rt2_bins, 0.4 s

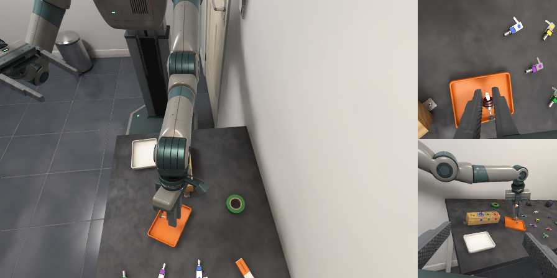R 544 -153 271, 36 87 -35, 93 -35 8, 128. L 895 201 57, 30 -5 -95, 88 -37 30, 18. Camera 1066 270 712, -58 6 -82, 4 100 4

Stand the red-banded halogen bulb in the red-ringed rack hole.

0 128 128 128 128 128 128 0 126 128 139 137 124 128 254
